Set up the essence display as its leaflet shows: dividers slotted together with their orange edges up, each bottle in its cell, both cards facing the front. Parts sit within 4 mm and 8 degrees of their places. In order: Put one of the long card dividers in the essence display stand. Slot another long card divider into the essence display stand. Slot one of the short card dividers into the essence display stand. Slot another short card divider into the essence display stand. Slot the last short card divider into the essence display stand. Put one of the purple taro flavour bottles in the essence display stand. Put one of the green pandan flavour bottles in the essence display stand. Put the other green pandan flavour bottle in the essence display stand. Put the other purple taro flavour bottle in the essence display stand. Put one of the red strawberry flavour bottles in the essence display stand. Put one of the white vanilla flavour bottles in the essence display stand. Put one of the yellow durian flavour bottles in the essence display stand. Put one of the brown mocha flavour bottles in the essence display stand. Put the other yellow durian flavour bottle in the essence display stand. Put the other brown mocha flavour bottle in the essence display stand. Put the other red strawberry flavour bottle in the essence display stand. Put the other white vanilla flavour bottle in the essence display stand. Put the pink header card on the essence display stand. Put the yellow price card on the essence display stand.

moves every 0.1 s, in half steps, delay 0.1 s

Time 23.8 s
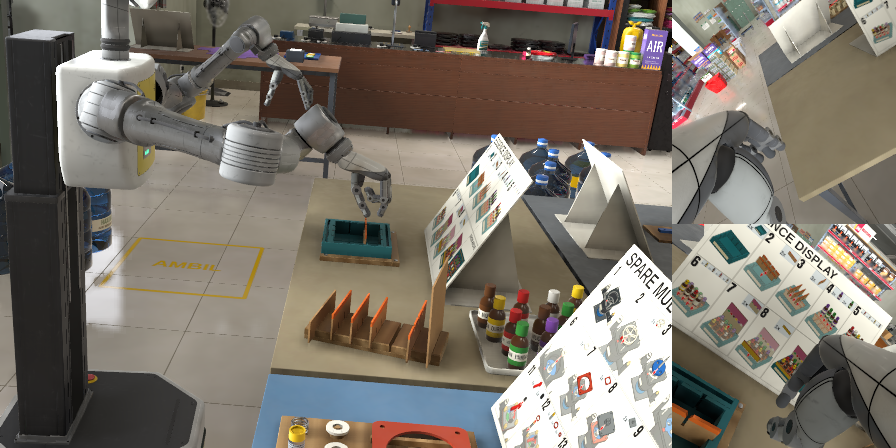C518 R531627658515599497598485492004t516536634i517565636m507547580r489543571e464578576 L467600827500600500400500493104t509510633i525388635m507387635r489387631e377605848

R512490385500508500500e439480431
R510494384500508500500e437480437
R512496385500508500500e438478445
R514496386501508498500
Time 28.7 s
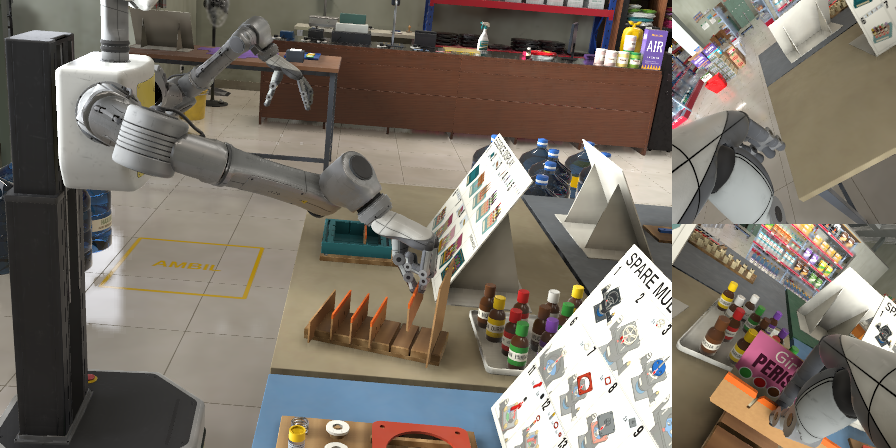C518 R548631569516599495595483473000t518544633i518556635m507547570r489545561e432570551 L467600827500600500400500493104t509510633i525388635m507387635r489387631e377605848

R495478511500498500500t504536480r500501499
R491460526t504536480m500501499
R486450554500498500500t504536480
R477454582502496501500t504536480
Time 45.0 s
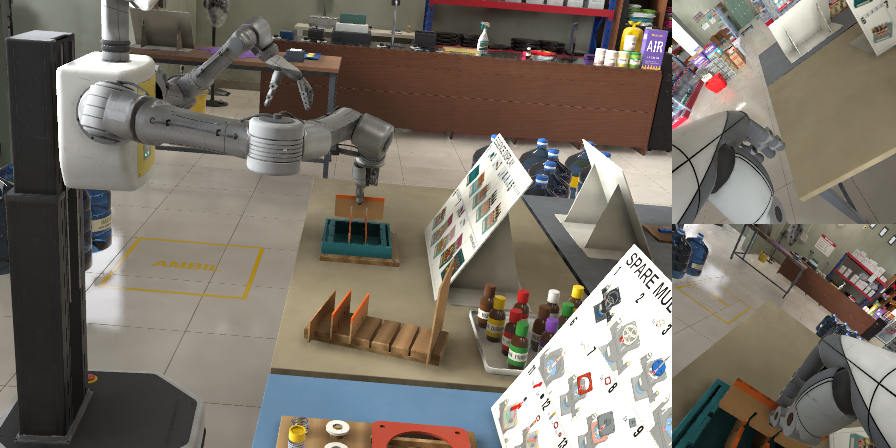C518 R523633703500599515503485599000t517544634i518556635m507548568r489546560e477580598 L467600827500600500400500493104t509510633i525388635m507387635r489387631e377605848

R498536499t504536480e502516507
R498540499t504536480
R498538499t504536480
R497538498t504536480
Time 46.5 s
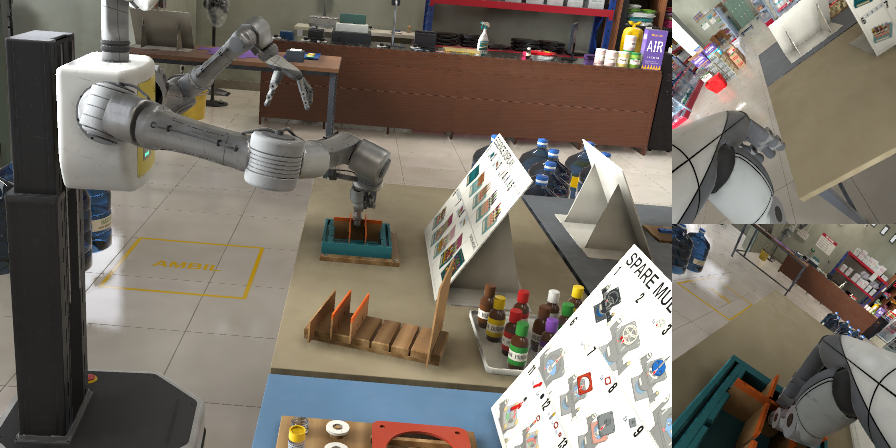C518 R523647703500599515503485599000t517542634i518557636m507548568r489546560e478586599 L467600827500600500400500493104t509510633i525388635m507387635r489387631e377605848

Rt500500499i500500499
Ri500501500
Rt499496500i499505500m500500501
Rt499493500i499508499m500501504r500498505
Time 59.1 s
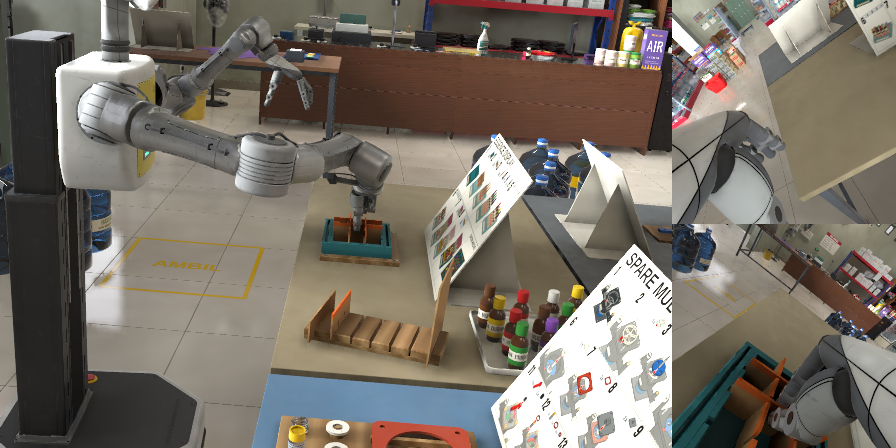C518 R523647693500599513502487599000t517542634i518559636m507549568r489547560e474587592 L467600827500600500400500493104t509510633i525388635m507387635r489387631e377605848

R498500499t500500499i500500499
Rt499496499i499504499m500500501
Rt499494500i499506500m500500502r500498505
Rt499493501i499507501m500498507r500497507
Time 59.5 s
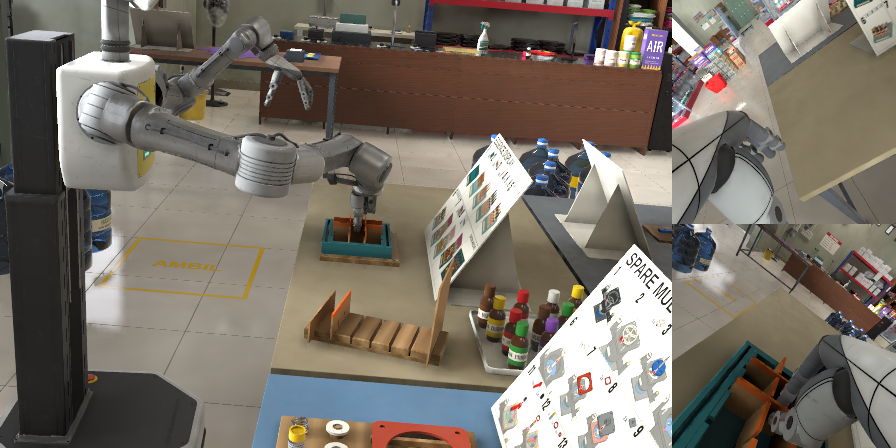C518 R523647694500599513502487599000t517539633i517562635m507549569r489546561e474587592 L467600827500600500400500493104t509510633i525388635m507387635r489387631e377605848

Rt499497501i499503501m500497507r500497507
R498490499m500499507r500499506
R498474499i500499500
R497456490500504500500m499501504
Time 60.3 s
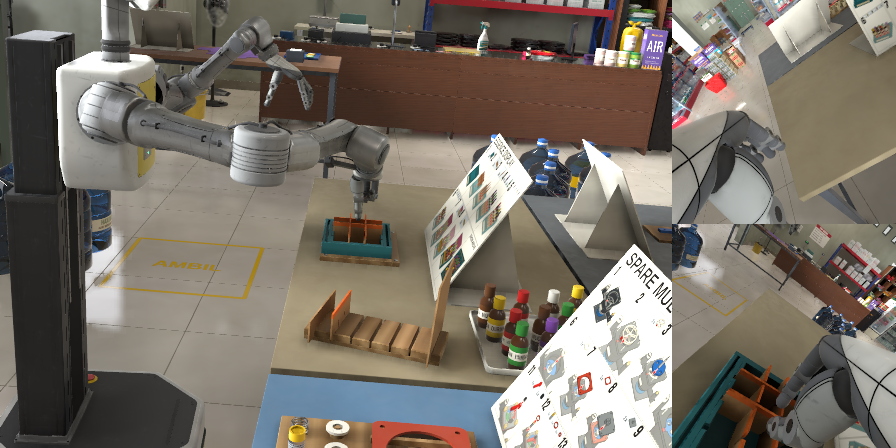C518 R523634685502599513514487598004t516536634i517565636m506547579r489544571e469578583 L467600827500600500400500493104t509510633i525388635m507387635r489387631e377605848

R492466403500538500500
R491476407500538500500
R493480411500538500500
R492484413500538500500
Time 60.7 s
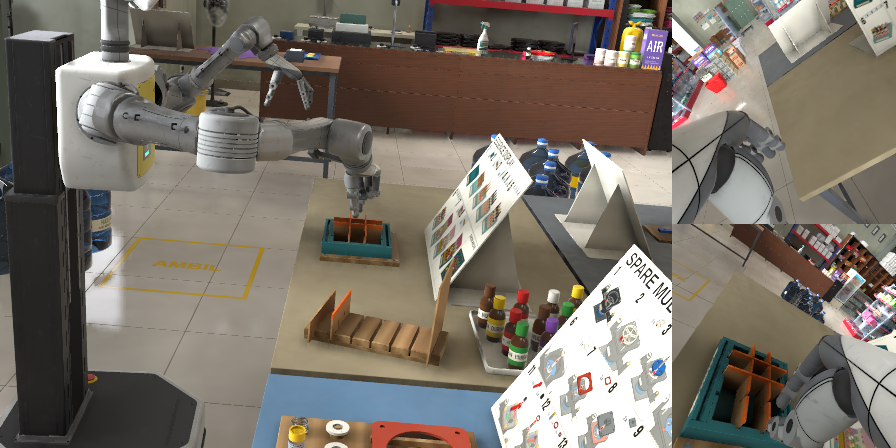C518 R521628666505599512540487591004t516536634i517565636m507547580r489544571e456571568 L467600827500600500400500493104t509510633i525388635m507387635r489387631e377605848

R492488415500538500500
R493490418500538500500
R493492421499538502500
R493492421499538502500
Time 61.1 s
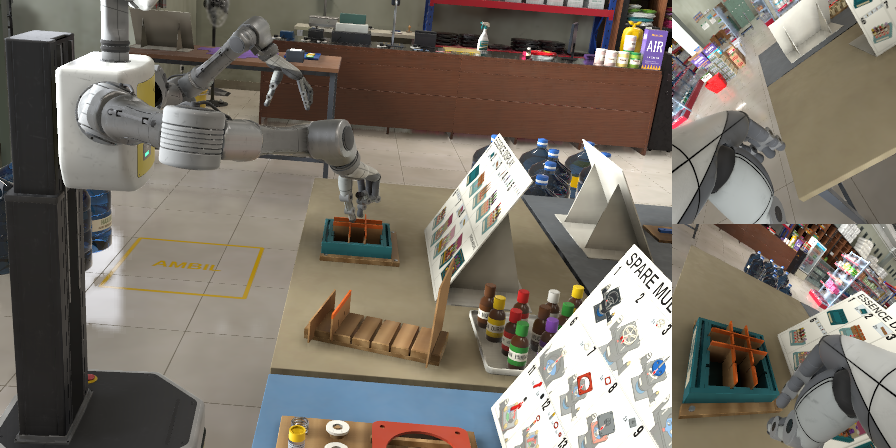C518 R520626649508599510563487576004t516536634i517565636m506547580r489544571e444569558 L467600827500600500400500493104t509510633i525388635m507387635r489387631e377605848

R492494423500538500500
R492496423500538500500
R494496424500538500500e452486475
R495498422498538499500
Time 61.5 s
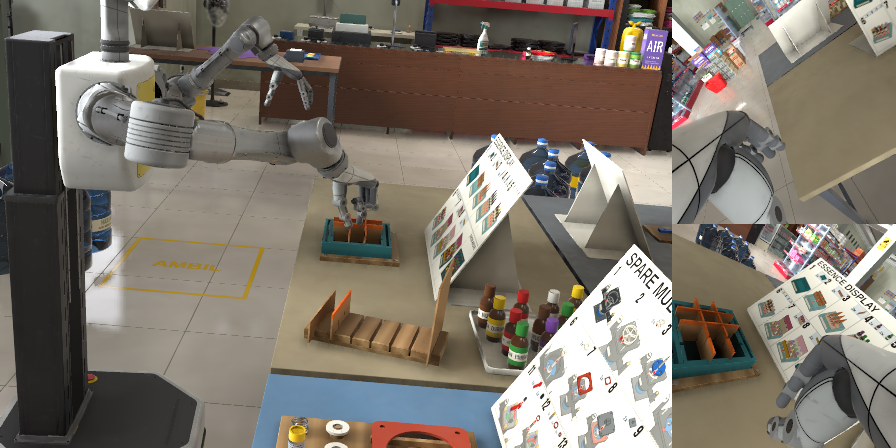C518 R519625633510599508582487556004t516536634i517565636m506547580r489544571e432566552 L467599827500600500400500493104t509510633i525388635m507387635r489387631e377605848

R494500424498538499500
R493502421500538500500
R493500421500538500500
R494502419500538500500
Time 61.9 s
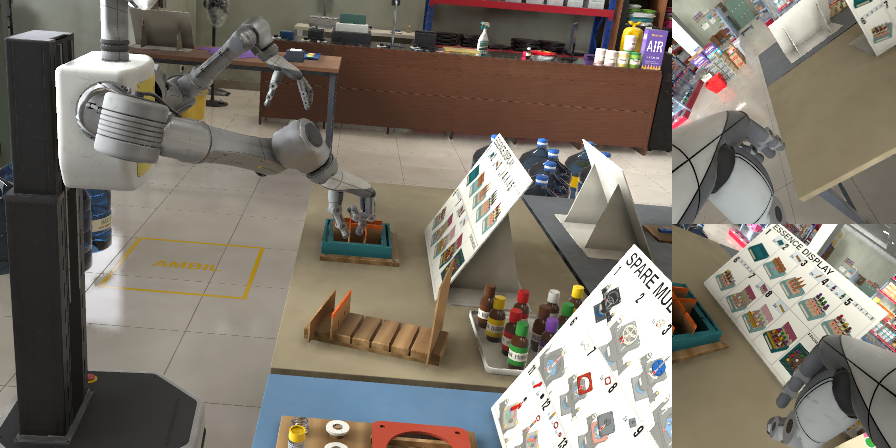C518 R518625617512599505594487532004t516536634i517565636m506547580r489544571e422564548 L467600827500600500400500493104t509510633i525388635m507387635r489387631e377605848

R494504419498538499500
R492508415498538499500
R492510413497540500500
R493512408500540500500
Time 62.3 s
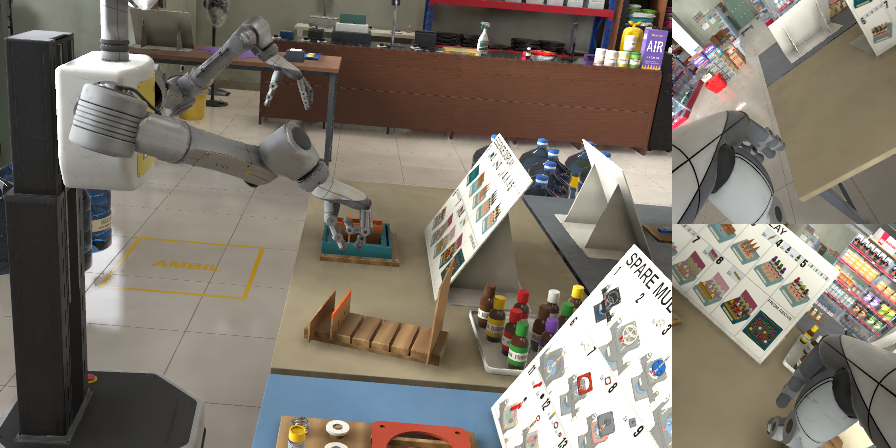C518 R517627600513599501599487506004t516536634i517565636m506547580r489544571e415562546 L467600827500600500400500493104t509510633i525388635m507387635r489387631e377605848

R493518404500538500500
R494526406500534500500
R494534416497530500500
R496538438497524500500
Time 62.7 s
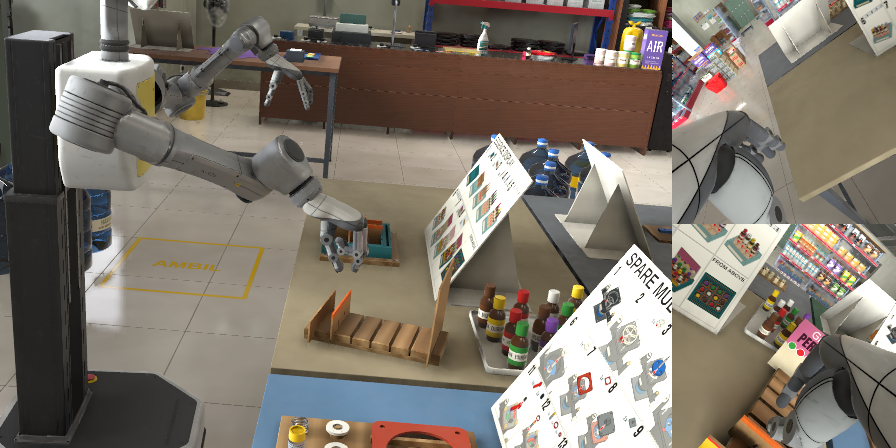C518 R516632581513599498597487481004t516536634i517565636m506547580r489544571e410560545 L467599827500600500400500493104t509510633i525388635m507387635r489387631e377605848

R496538465498516499500
R498528486500510500500
R498514496
R498502499
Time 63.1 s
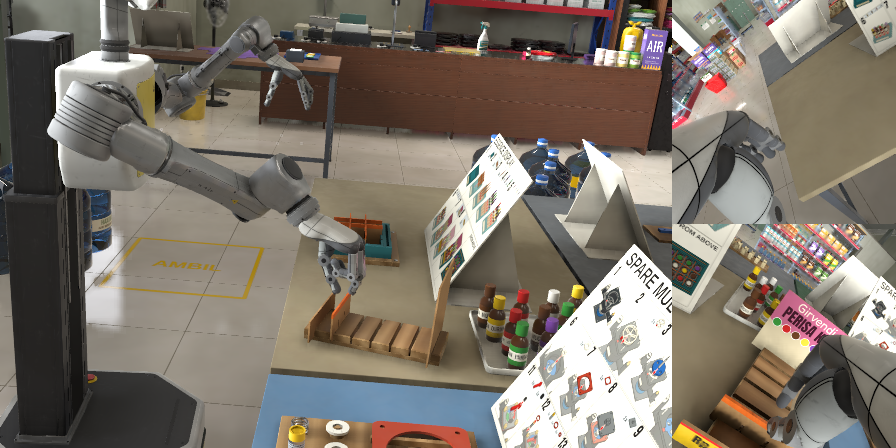C518 R515638576512599497595487473004t516536634i517565636m506547580r489544571e410562544 L467599827500600500400500493104t509510633i525388635m507387635r489387631e377605848

hold
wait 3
R498498503
hold
R499498502
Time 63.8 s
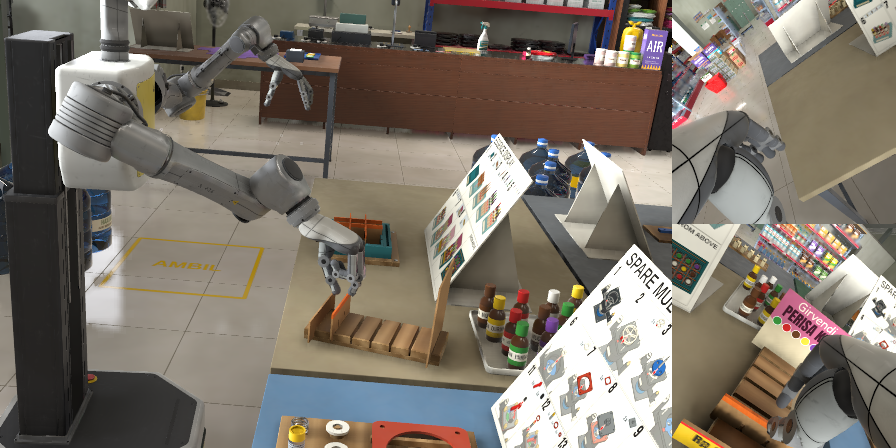C518 R515638577512599496595487473004t516536634i517565636m506547580r489544571e410563544 L467600827500600500400500493104t509510633i525388635m507387635r489387631e377605848

hold
hold
R496514499
R493530500t500501500i500498500
R494538501t501504500i501494500e510514500
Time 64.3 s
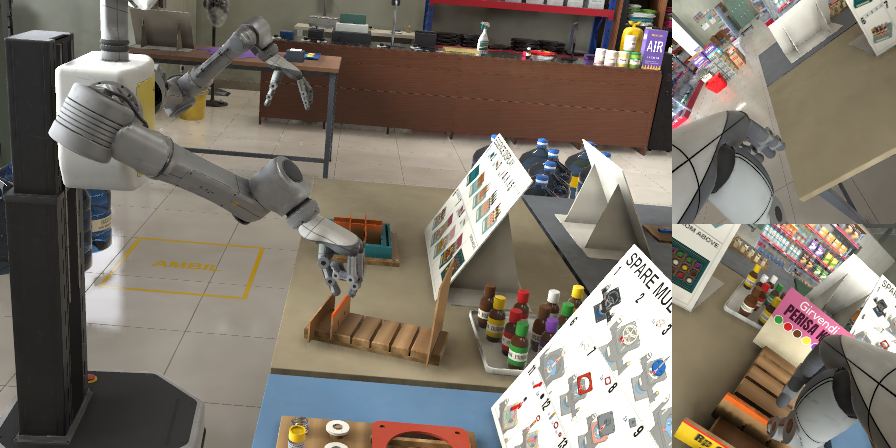C518 R515641577512599496595487473003t516536634i517565636m506547580r489544571e411564544 L467600827500600500400500493104t509510633i525388635m507387635r489387631e377605848

R497534500
R498518499t501504500i501494500
Rt501504500i501494499
R498498499
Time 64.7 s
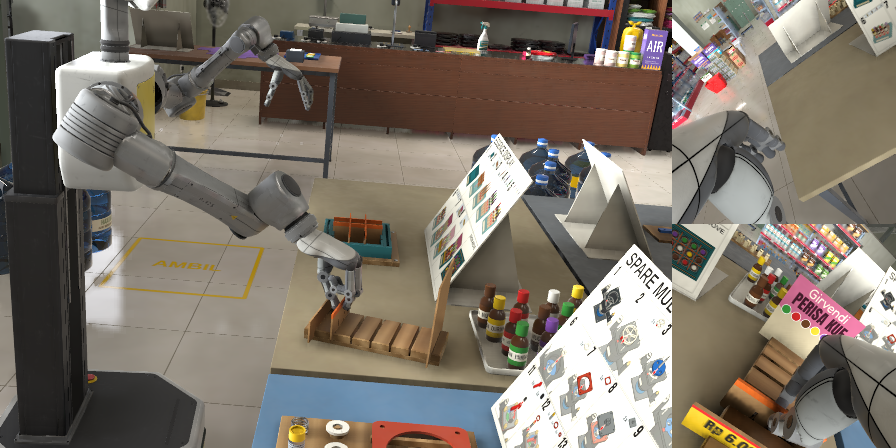C518 R515646577512599496595487473000t517541634i518558636m506547580r489544571e412566544 L467599827500600500400500493104t509510633i525388635m507387635r489387631e377605848

Rt500500499i500498500
Rt501514494i502485494m500500498r500500498
R497496500t503528487i505471485m500500496r500500497
R497484500t505538480i508463476r500500497
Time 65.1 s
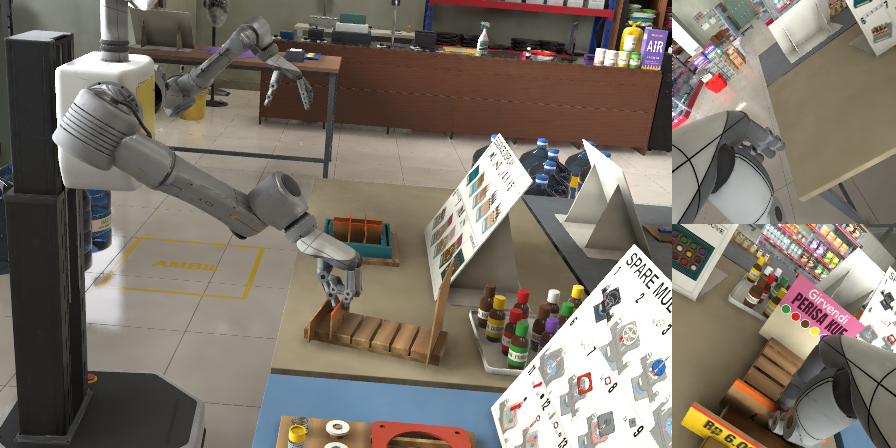C518 R515646577512599496595487473000t517542633i518555635m506547578r489544570e412566544 L467600827500600500400500493104t509510633i525388635m507387635r489387631e377605848

R497468500t505537480i508465477m500500497r500500497
R497452500t505537481m500500497r500500497
R497442500500498500500t505536481m500500497r500500497
R498444499t505536481m500500497r500500497
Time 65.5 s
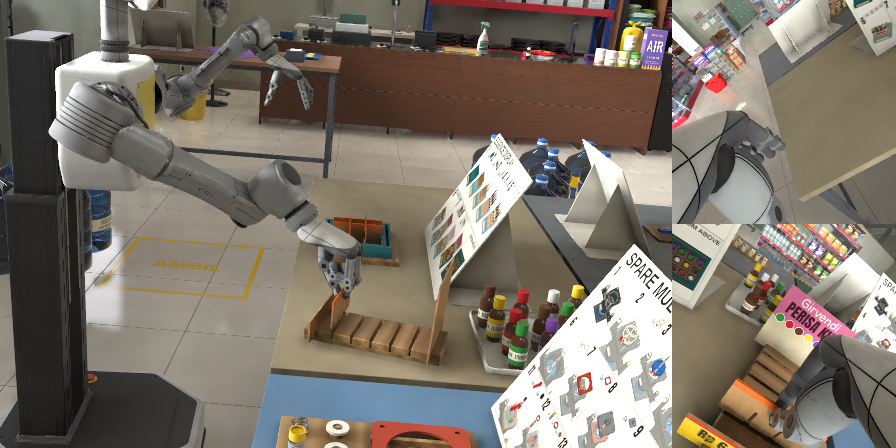C518 R515638577512599497596487473000t517543633i518556635m506547574r489544566e410561544 L467599827500600500400500493104t509510633i525388635m507387635r489387631e377605848

R500452500t504535481m500500497r500501497
R497472500t504535481m500500497r500501497
Rt504535481m500500497r500501497
Rt504535481i508464477m501500497r500501498
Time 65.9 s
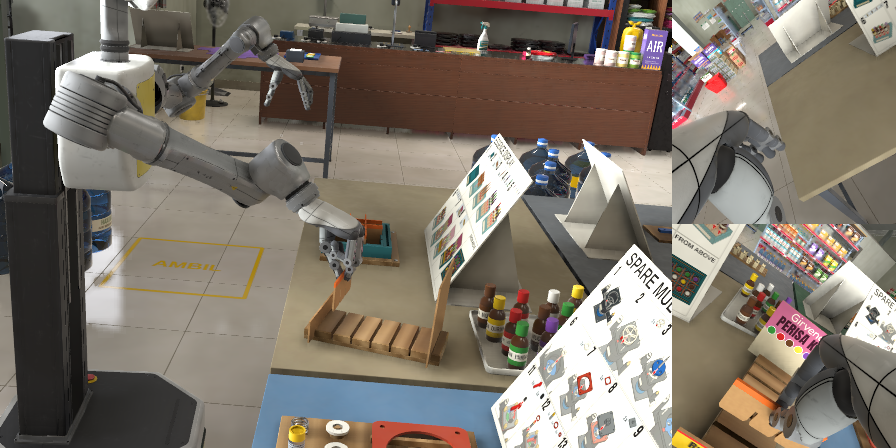C518 R515631577512599497596487474000t517543633i518556635m507547570r489545562e408559545 L467600827500600500400500493104t509510633i525388635m507387635r489387631e377605848

Rt504535481m500501498r500501498
R500496500t504535481m500501498r500502499
R499480509500494500500t504535481
R499464522500488500500t504535481
R500454547501478498500t504535481
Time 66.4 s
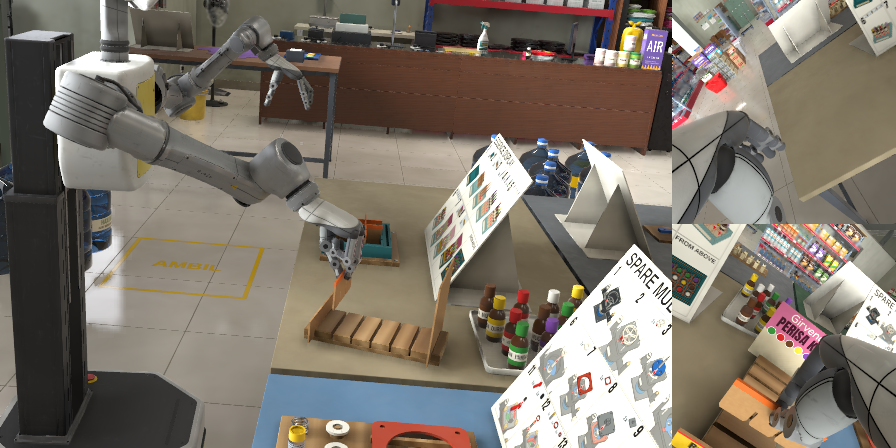C518 R515629578512599497596487476000t517543633i518556635m507548568r489547560e408557545 L467599827500600500400500493104t509510633i525388635m507387635r489387631e377605848

R503456571501470498500t504535481
R505464585500464500500t504535481
R506472586500462500500t504535481
R504480582500462500500t504535481
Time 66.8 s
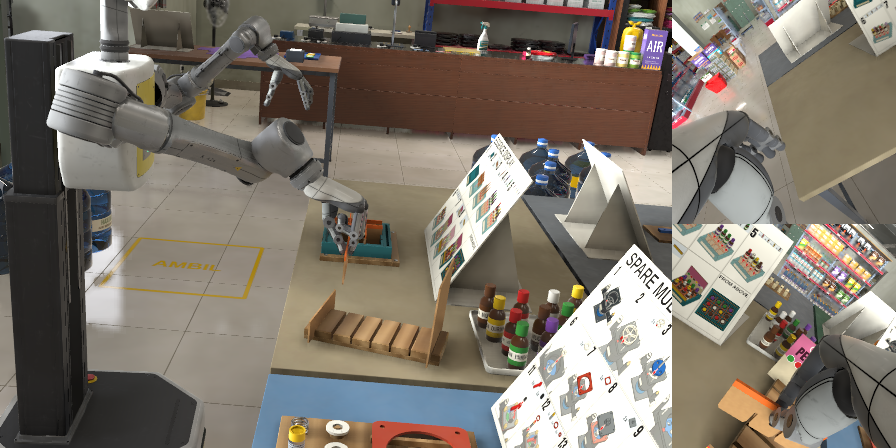C518 R516621593513599500599487498000t517543633i518555635m507548568r489547560e411558545 L467600827500600500400500493104t509510633i525388635m507387635r489387631e377605848

R504484580500462500500t504535481
R502486578503462500500t504535481
R502490576503462500500t504535481e537508510
R504490572502460501500t504535481e541504512
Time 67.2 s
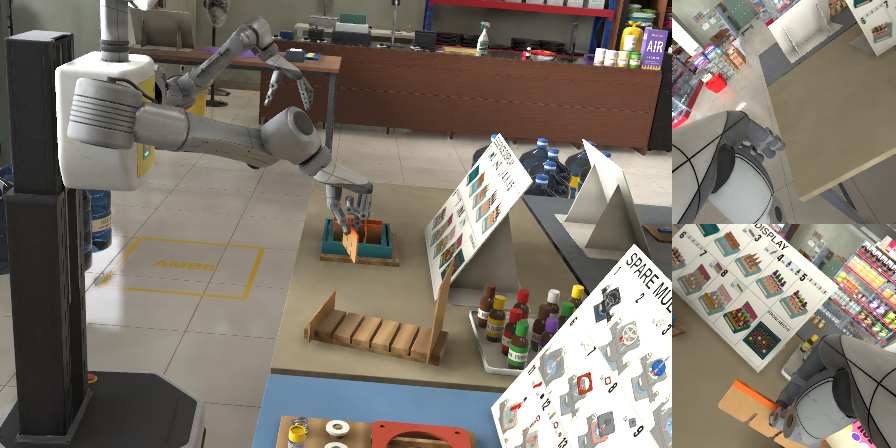C518 R517618609513599503596487524000t517543633i518555635m507548568r489547560e418560547 L467600827500600500400500493104t509510633i525388635m507387635r489387631e377605848

R505492571500460500500t504535481
R504494572500462500500t504535481
R504494570503462500500t504535481
R502496568503462500500t504535481
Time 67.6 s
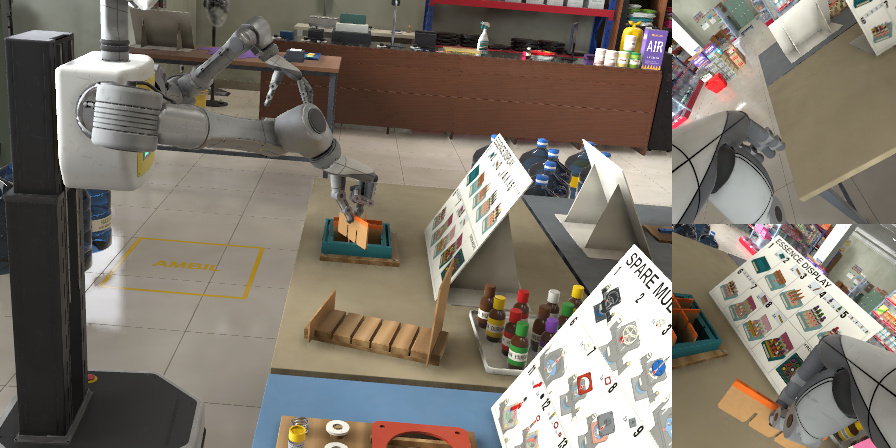C518 R519617624511599506586487550000t517543633i518555635m507548568r489547560e427562550 L467600827500600500400500493104t509510633i525388635m507387635r489387631e377605848

R502496568501462498500t504535481
R504498570500462500500t504535481
R504500570502462501500t504535481
R505500571502462501500t504535481
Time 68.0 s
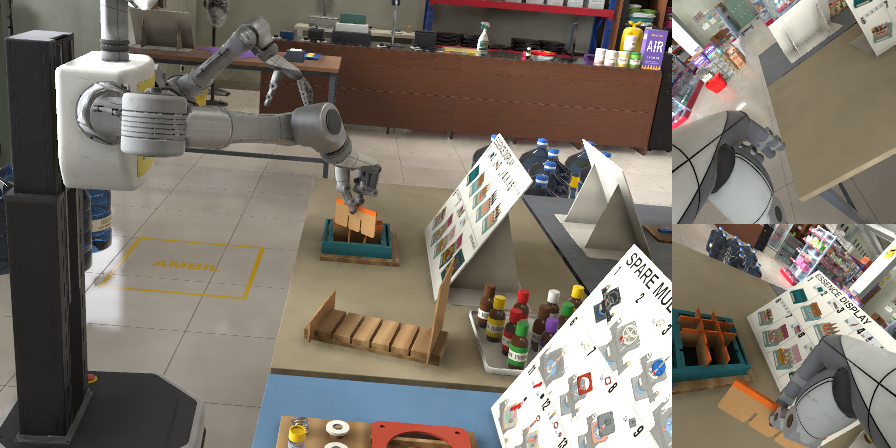C518 R520617639509599510569487571000t517543633i518555635m507548568r489547560e437564554 L467600827500600500400500493104t509510633i525388635m507387635r489387631e377605848

R504502572500462500500t504535481
R504502572500462500500t504535481e564510544
R503504574501462498500t504535481
R505506578501462498500t504535481
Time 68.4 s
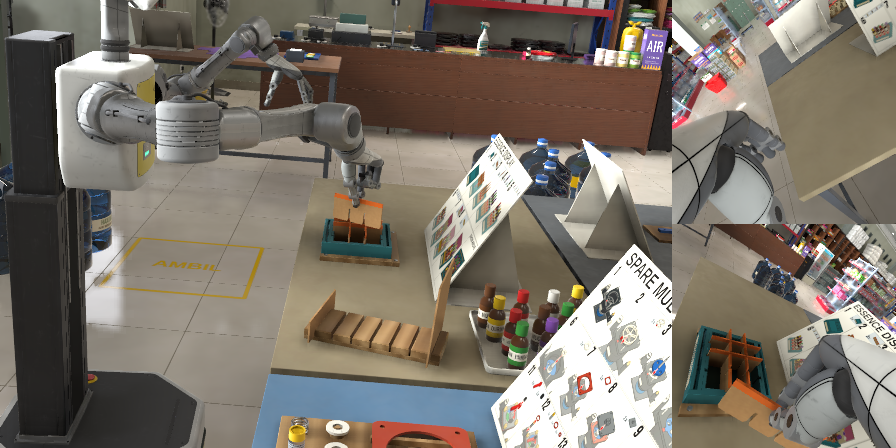C518 R521618654505599512547487587000t517543633i518555635m507548568r489547560e449567562 L467600827500600500400500493104t509510633i525388635m507387635r489387631e377605848

R506510581500462500500t504535481
R505514585502462501500t504535481
R504520587502462501500t504535481
R506528581501466498500t504535481
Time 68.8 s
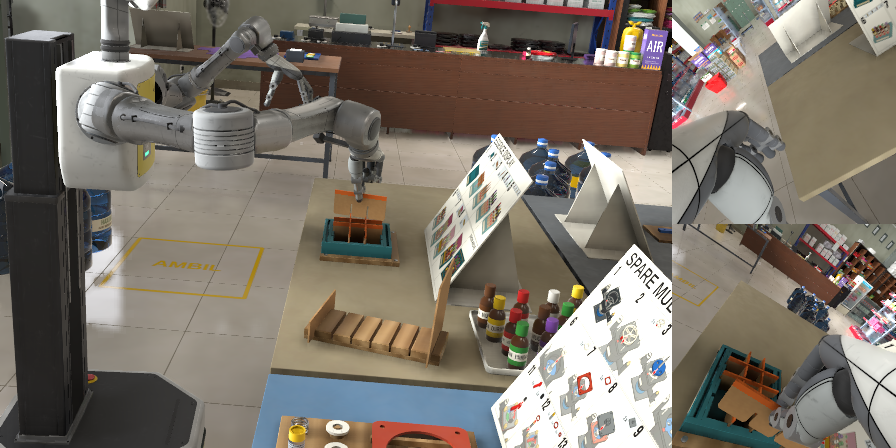C518 R523621671502599513522487597000t517543633i518555635m507548568r489547560e463573575 L467600827500600500400500493104t509510633i525388635m507387635r489387631e377605848

R505534568501472498500t504535481e549530565
R501538543500482500500t504535481
R499534522500488500500t504535481
R498520506t504535481
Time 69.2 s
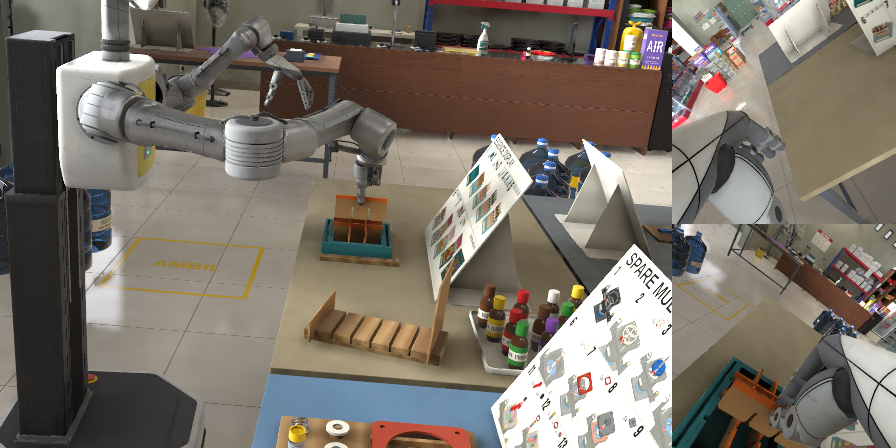C518 R524628684499599513504487599000t517543633i518555635m507548568r489547560e470579585 L467600827500600500400500493104t509510633i525388635m507387635r489387631e377605848

Rt504535481
Rt504535481
Rt504535481
Rt504535481
Rt504535481
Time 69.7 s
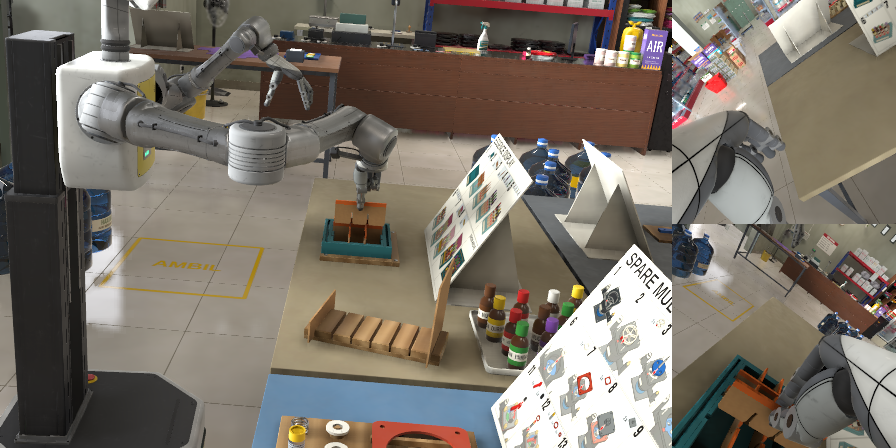C518 R524630684499599513503487599000t517543633i518555635m507548568r489547560e471580585 L467600827500600500400500493104t509510633i525388635m507387635r489387631e377605848

R498498496t504535481
Rt504535481
R498498496t504535481
Rt504535481
Rt504535481
Rt504535481
R497504498t504535481
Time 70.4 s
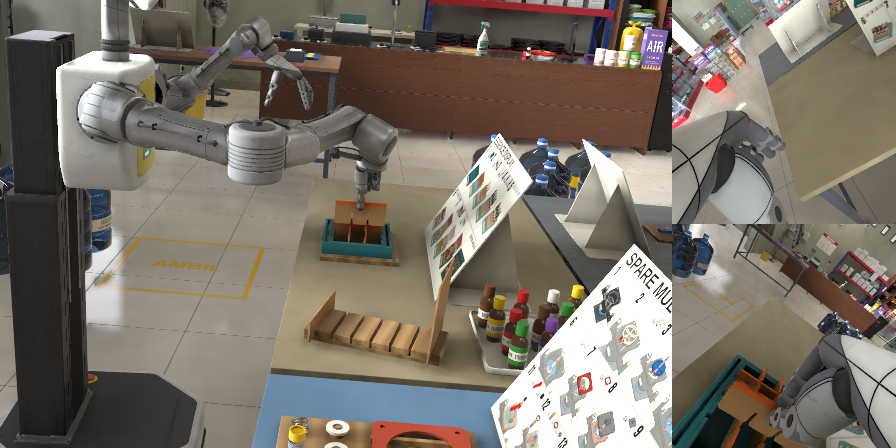C518 R524630684499599513503487599000t517543633i518555635m507548568r489547560e470580585 L467600827500600500400500493104t509510633i525388635m507387635r489387631e377605848

R496512499501502498500t504535481
R494520501503504500500t503535481
R496522499t503535481
R497528498t503535481
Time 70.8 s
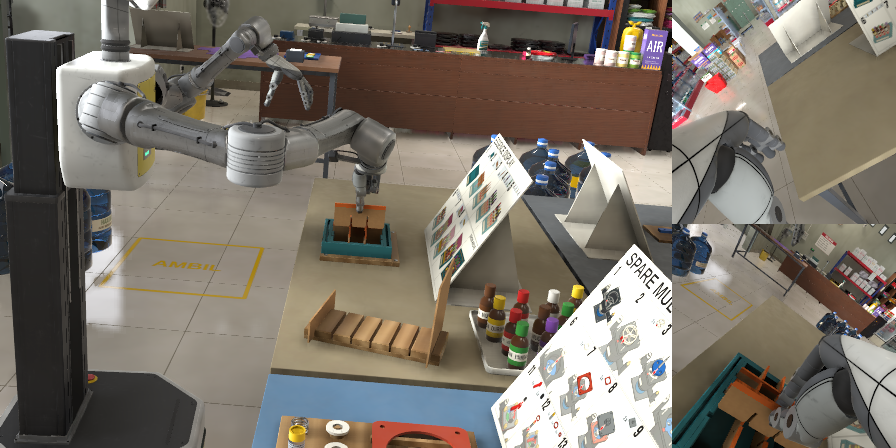C518 R523633684500599514504486599000t517543633i518555635m507548568r489547560e470582584 L467600827500600500400500493104t509510633i525388635m507387635r489387631e377605848

R500534497t503535481
R498538499t503535481
R498540499t503535481
R497538498t503535481
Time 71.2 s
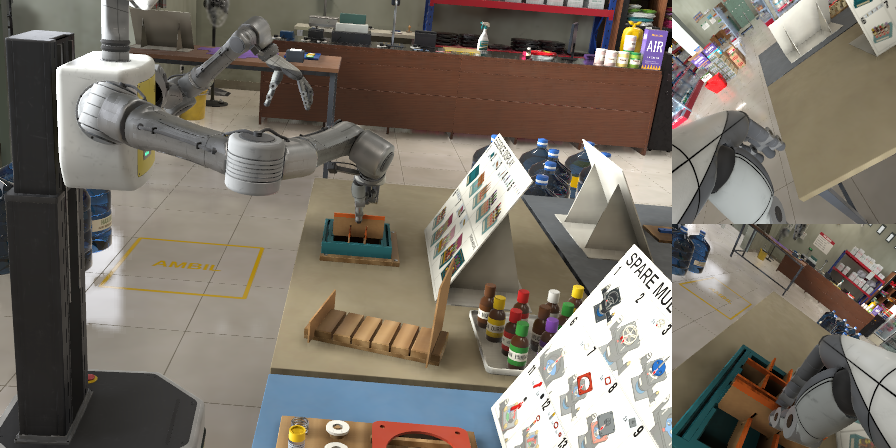C518 R523640684499599515505485599000t517543633i518555635m507548568r489547560e470586585 L467600827500600500400500493104t509510633i525388635m507387635r489387631e377605848

R498534496t503535481
R497526498t503535481e504510508
R498512499t503535481
Rt503535481
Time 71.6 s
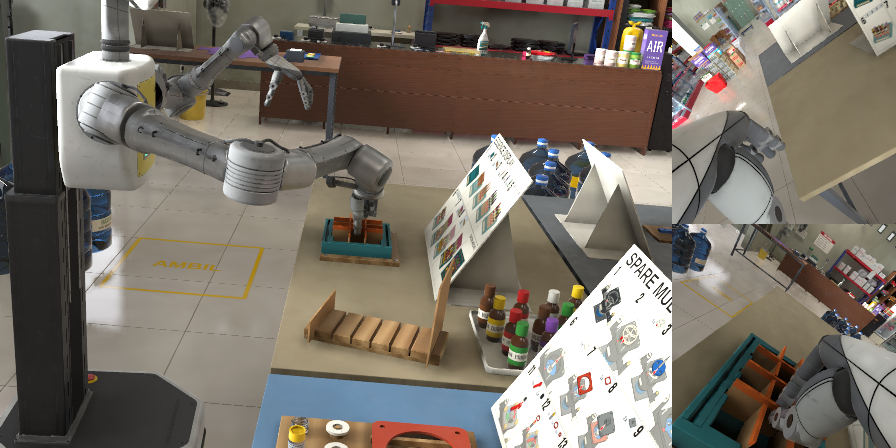C518 R523647684499599515504485599000t517543633i518555635m507548568r489547560e470588585 L467600827500600500400500493104t509510633i525388635m507387635r489387631e377605848

Rt503535481
Rt503535481
Rt503535481
Rt501519492i504480491
Rt500499500i500499500
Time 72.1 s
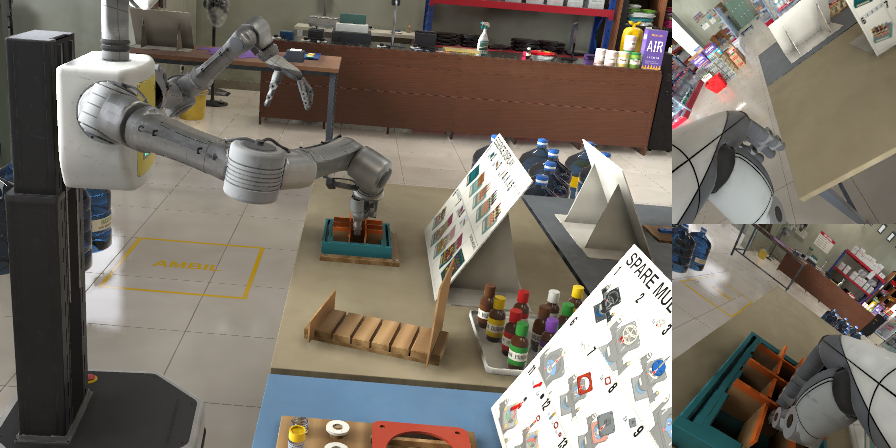C518 R523647684500599515505485599000t517543633i518555635m507548568r489547560e470588585 L467600827500600500400500493104t509510633i525388635m507387635r489387631e377605848

Ri500501500
hold
Rt500500499i500500499
Ri500500499
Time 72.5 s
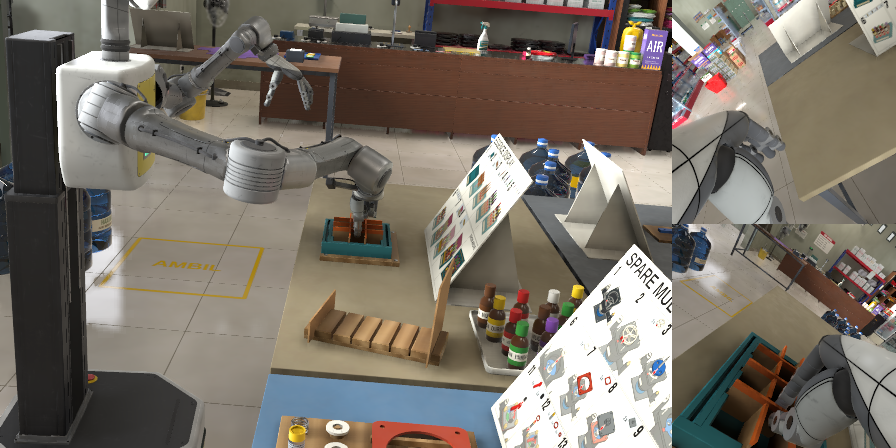C518 R523647684500599515505485599000t517541634i518558635m507548568r489547560e470588585 L467600827500600500400500493104t509510633i525388635m507387635r489387631e377605848

Rt499496500i499505500m500500501
Rt499494501i499508500m500500502r500498505
Ri499508500m500499508
Rt500498501i500504501m500499505r500499506
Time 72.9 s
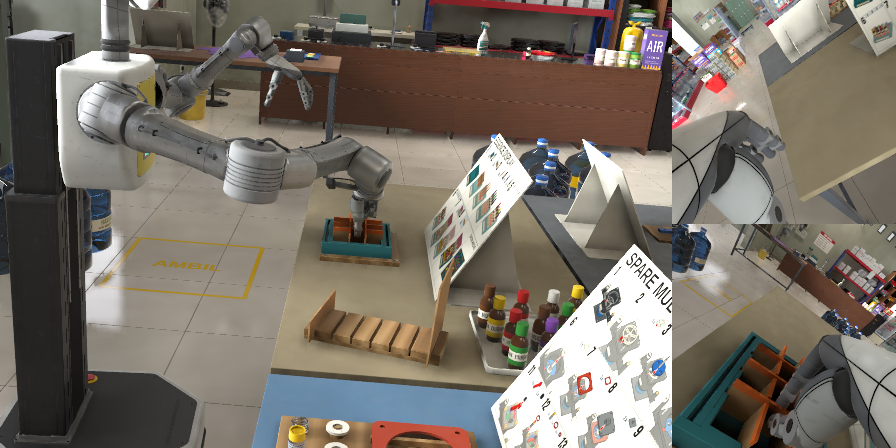C518 R523647684500599515505485599003t516537634i517563635m507548569r489546563e470588585 L467600827500600500400500493104t509510633i525388635m507387635r489387631e377605848

R498490499m500499507r500499506
R498472499i500499500m500500506r500499505
R498446499r500499504
R497422498r500499502
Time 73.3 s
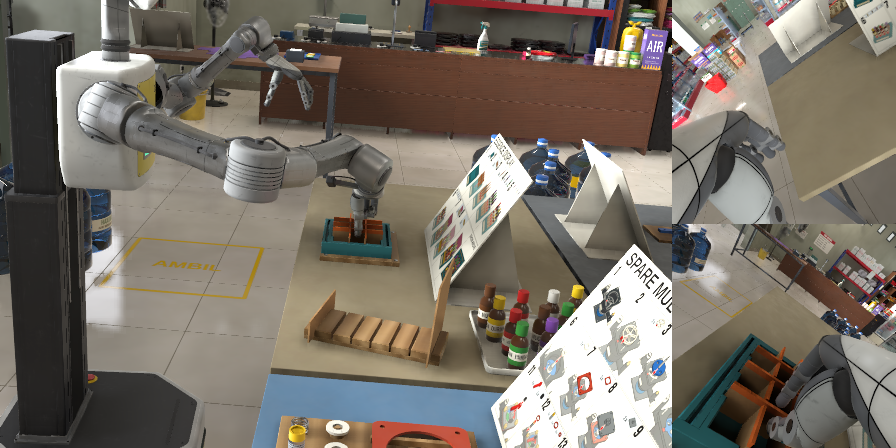C518 R523643684500599515504485599004t516536634i517565636m507547578r489544570e470586585 L467600827500600500400500493104t509510633i525388635m507387635r489387631e377605848

R497402498
R497392498e504444501
R498386499e505442506
R498386499e502442507
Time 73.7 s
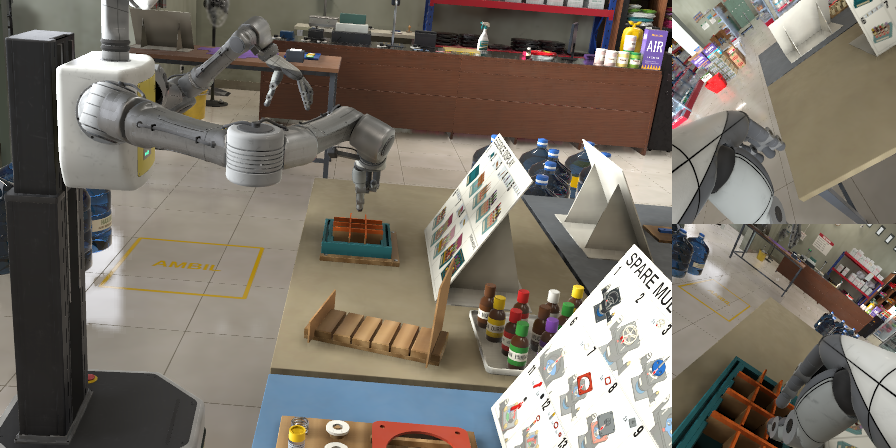C518 R523623684500599515505485599004t516536634i517565635m507547580r489543571e470575584 L467600827500600500400500493104t509510633i525388635m507387635r489387631e377605848

R498390499
R498400499
R497418498
R497438498
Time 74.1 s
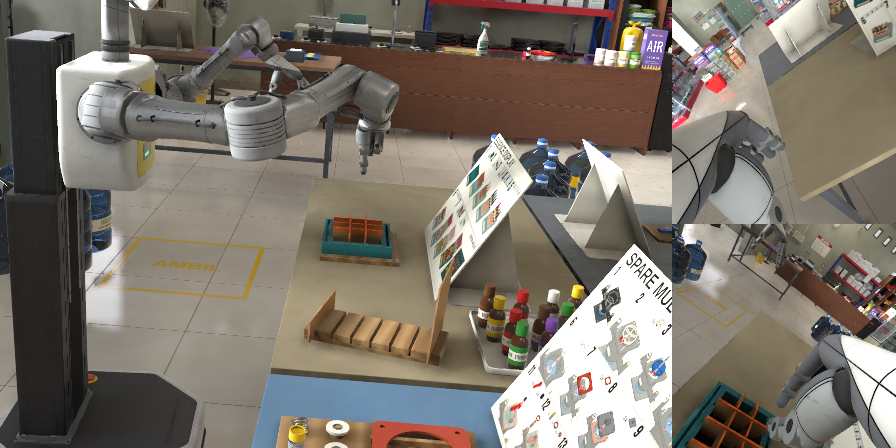C518 R523602685500599515504485599004t516536634i517565635m507547580r489543571e470566585 L467600827500600500400500493104t509510633i525388635m507387635r489387631e377605848

R500462497
R498482499
hold
hold
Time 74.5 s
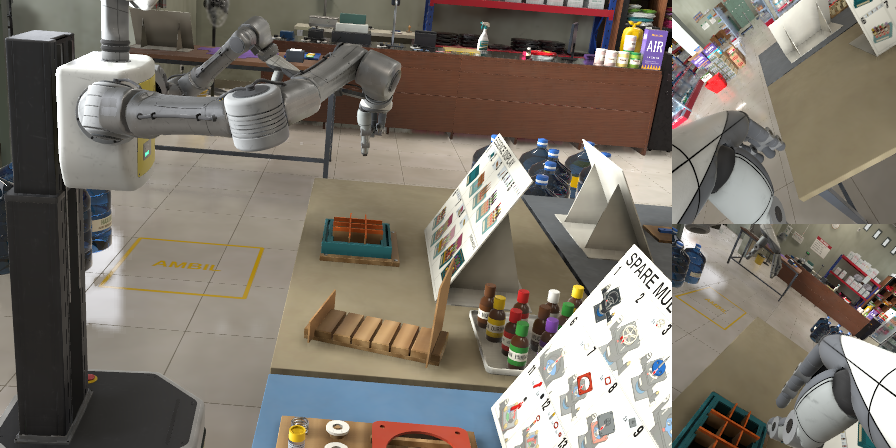C518 R523596684500599515505485599004t516536634i517565635m507547580r489543571e470564586 L467600827500600500400500493104t509510633i525388635m507387635r489387631e377605848

hold
B499496503
B498489507
B497480513
B497472518
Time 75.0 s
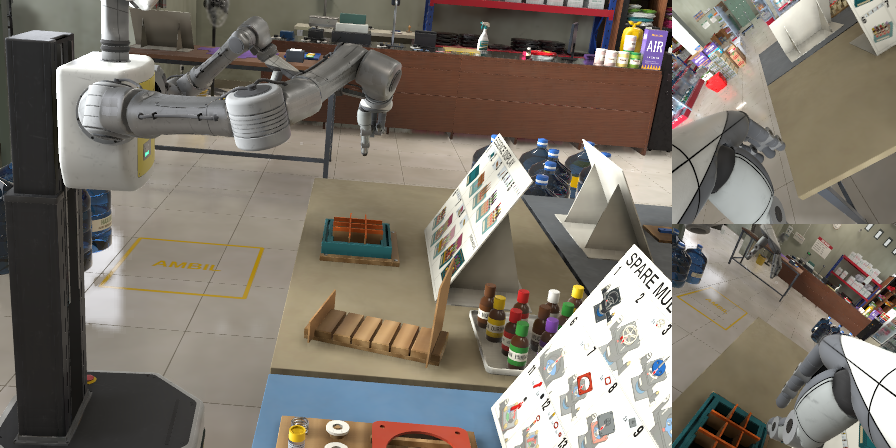C518 R523596684500599514503486599004t516536634i517565635m507547580r489543571e471564583 L465600826500600500400500491104t509510633i525388635m507387635r489387631e374605844

B496464523
B495456528
B494450533
B494444537
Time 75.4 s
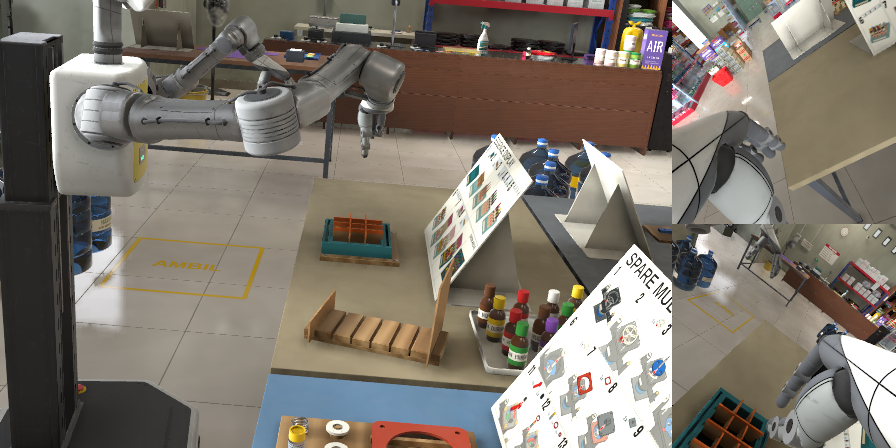C518 R523596679498599514496486599004t516536634i517565635m507547580r489543571e479564575 L455600817500600500401500484104t509510633i525388635m507387635r489387631e362605827

B493438540
B493433543
B492430545
B492427547
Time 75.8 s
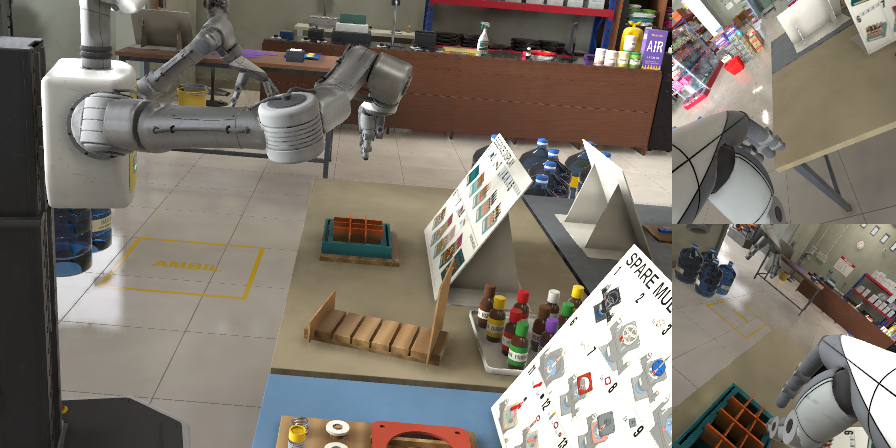C518 R523596672497599514485485598004t516536634i517565635m507547580r489543571e492564563 L439600801500600500404500473104t509510633i525388635m507387635r489387631e345605799

B492425548
B493425549
B493425549
B493426548
